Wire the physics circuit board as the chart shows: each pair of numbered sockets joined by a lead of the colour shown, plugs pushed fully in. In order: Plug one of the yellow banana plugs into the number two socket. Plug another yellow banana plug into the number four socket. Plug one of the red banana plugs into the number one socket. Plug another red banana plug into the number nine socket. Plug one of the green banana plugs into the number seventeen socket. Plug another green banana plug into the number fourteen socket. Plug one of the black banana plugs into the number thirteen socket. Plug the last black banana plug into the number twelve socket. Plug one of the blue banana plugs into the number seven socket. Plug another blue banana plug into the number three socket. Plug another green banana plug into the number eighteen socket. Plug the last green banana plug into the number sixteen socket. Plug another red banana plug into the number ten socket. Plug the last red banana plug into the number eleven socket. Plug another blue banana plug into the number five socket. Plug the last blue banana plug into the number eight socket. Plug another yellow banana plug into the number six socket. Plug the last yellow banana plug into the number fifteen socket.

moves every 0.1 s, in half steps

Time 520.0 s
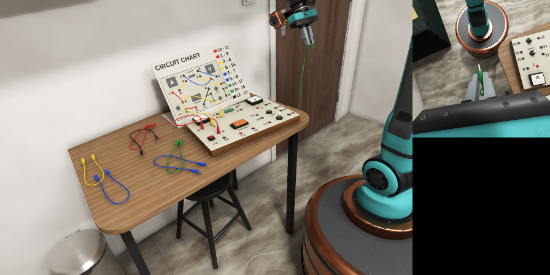C532 R597574523518591461409500459010

hold
hold
hold
hold
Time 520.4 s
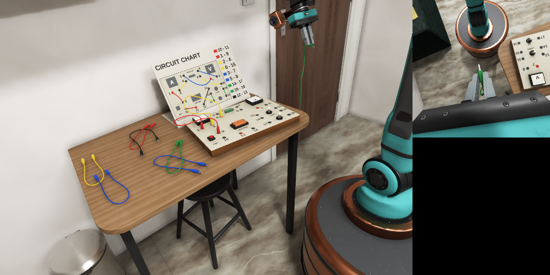C532 R597574523518591461409500459010

hold
hold
hold
hold
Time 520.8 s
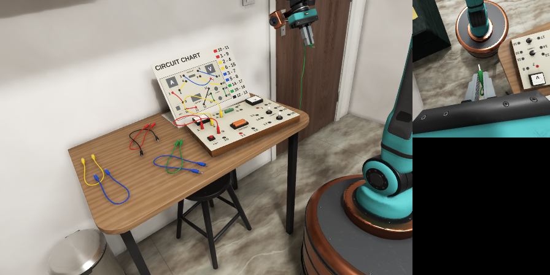C532 R597574523518591461409500459010

hold
hold
hold
hold
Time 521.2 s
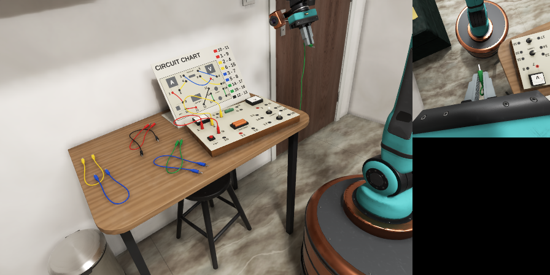C532 R597574523518591461409500459010

hold
hold
hold
hold
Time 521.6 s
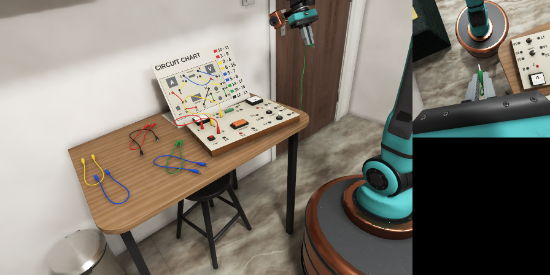C532 R597574523518591461409500459010

hold
hold
hold
R481508477510504502500
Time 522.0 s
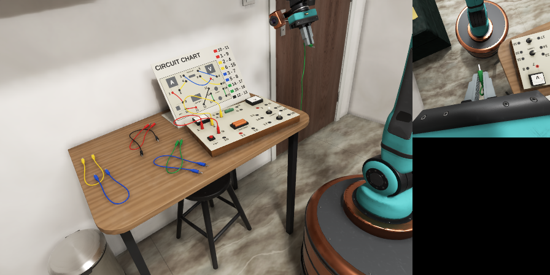C532 R597574523518591461409500459010

R458520455520508504500
R431534425537516504500
R415542410552520505500
R411544409559524506500
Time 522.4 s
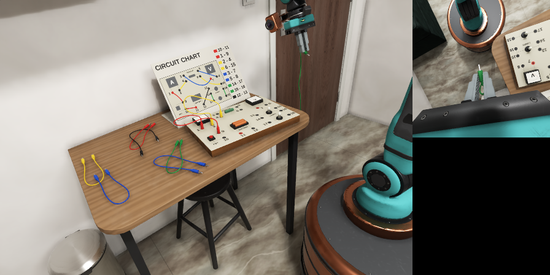C532 R589578516515595473407505464010

R417540414562524508500
R424536422559524508500
R432532429557522509500
R436530434554522507500
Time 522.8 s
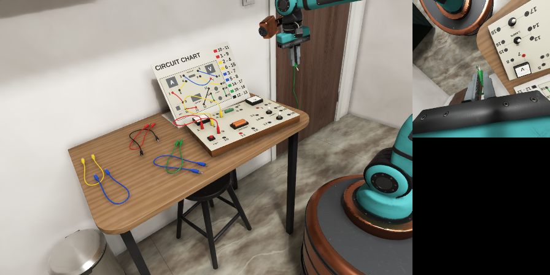C532 R574586500511599509402513483010

R439528439551520507500
R442528439550520507500
R441528440550520507500
R442528439549520506500
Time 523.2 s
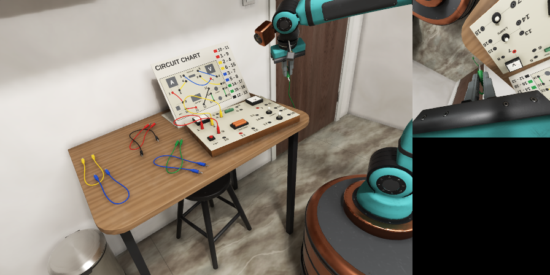C532 R565590491511594534401513497010

R439528438548518506500
R440530437548518506500
R439532437546518506500
R435542431547520505500
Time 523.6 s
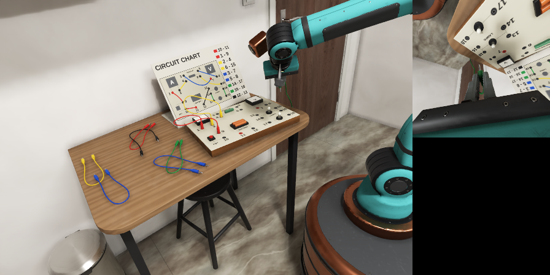C532 R554596480514579560401508513010

R430554424548520504500
R434566430542518503500
R450576447532512502500
R470578468518508500500
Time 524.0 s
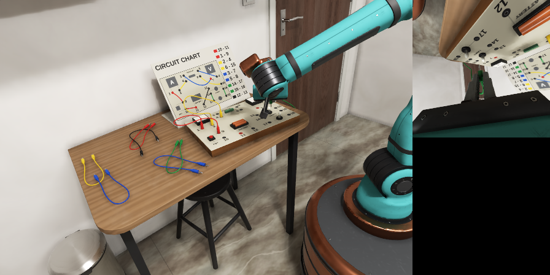C532 R543607469519562576403501524010

R487572484
R496552493
R503528496
hold
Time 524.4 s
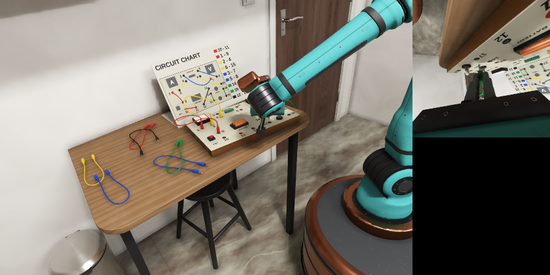C532 R541617467521559578403500525010

hold
R502498499
hold
hold
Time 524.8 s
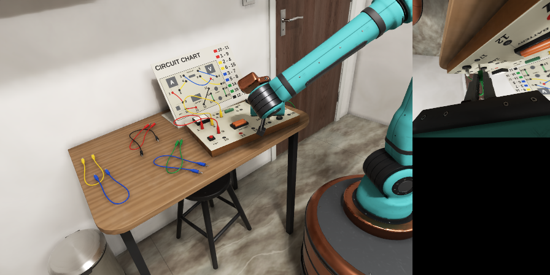C532 R541617467521559578403500525010

hold
R503500496
R502504495
R502506495
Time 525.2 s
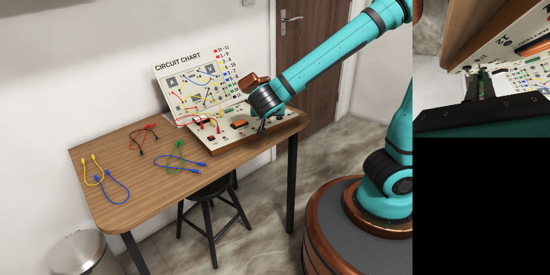C532 R541618467521559578403500525010

R503506496
R504506498
R504506498
R502510499
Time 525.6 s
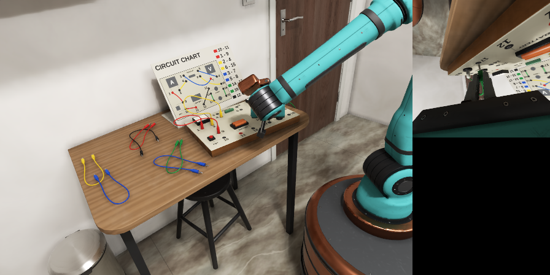C532 R541619466521559578403500525010

R502510499
R502508499
hold
R502500499501500502500
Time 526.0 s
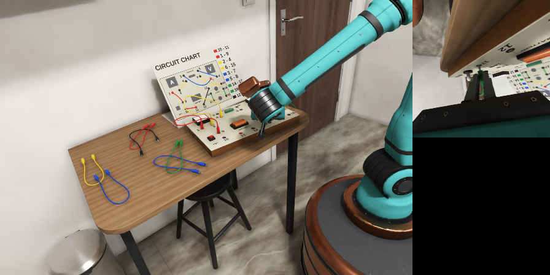C532 R541621466521559578403501526010

hold
hold
hold
R502508499498500501500
R502516499496500502500
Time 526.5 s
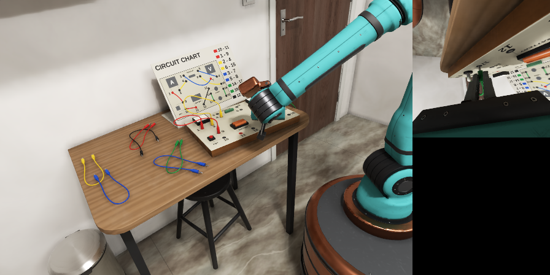C532 R542621466521559578403500526010

R502522499494500501500
R502522499
R502518499498500501500
R501514497503500501500
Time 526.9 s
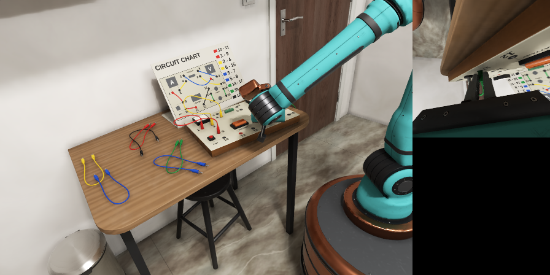C532 R542624466521560577403500526010

R501502497
R502496499
hold
R502494499500500500500
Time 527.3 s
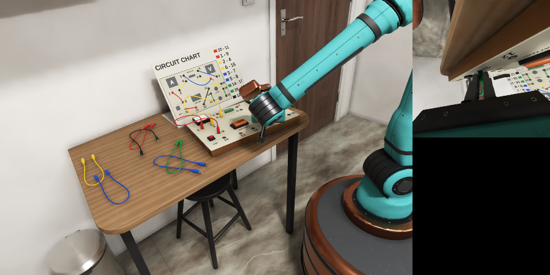C532 R542624466520560578403500526010

hold
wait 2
R501494497502500499510
hold
R502496499
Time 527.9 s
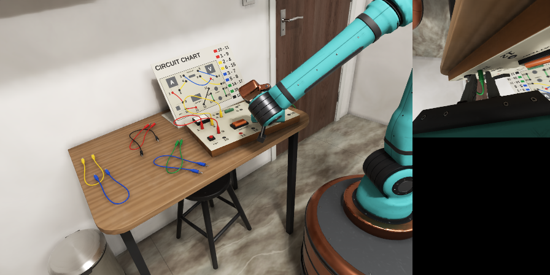C532 R542623466521560578403500526020

hold
R498486487
R493464465
R489440447498498501500
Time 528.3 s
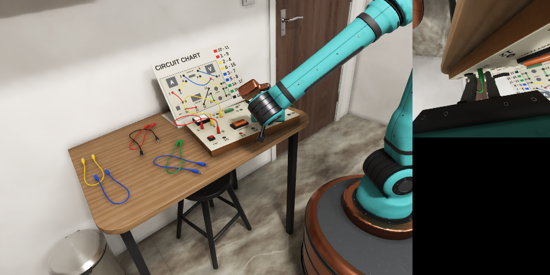C532 R541621465521559578403500526020

R491422439495496498500
R502418456487492493500
R520426483478488484500
R544444516466482472500
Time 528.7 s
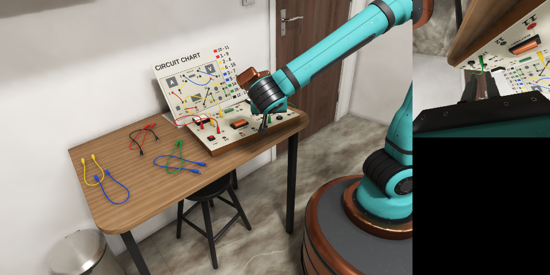C532 R541609457520563575403505522020

R564462541455478460500
R578476555444470453510
R583488560437464450500
R581494558432458454500
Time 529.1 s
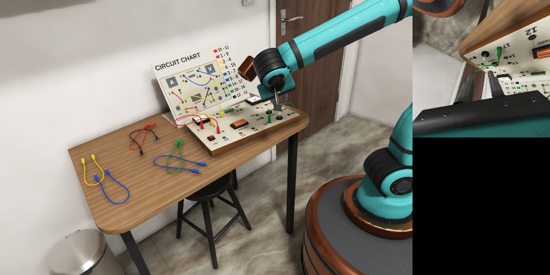C532 R552604465528577557406534500030

R577498557429452461500
R573498553428448470500
R570498551429446480500
R569498549433444490500
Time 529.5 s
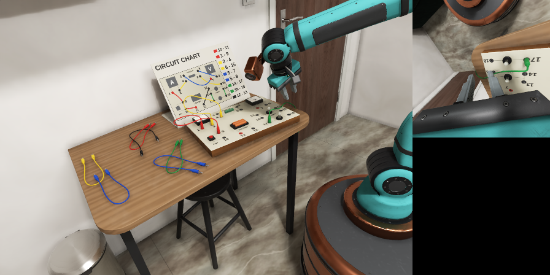C532 R565604475532590530420543458030

R566498549436442499500
R563498546441442509500
R561498546446440516500
R559496545451440522500
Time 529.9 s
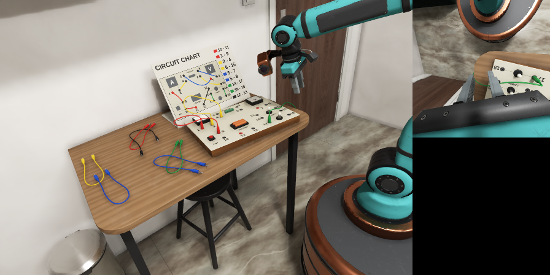C532 R576604483523597505440519422030

R560496545458440530500
R558498545465442534500
R559502545473442540500
R560506547479442543500
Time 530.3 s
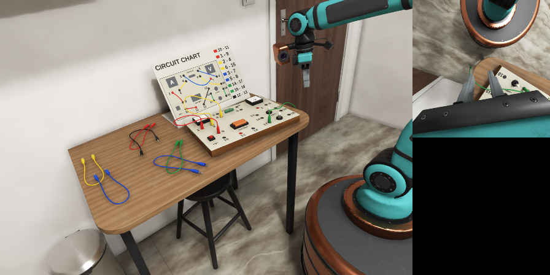C532 R585604491505599488469490405030

R561512548485442548500
R560522549488440550500
R561536548494440554500
R559556546500438558500
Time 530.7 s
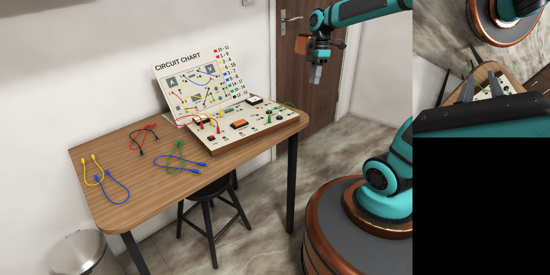C532 R596608499482596478508479403030

R556576544504438563500
R551596539507442564500
R548608536507450562500
R534604526507464548500
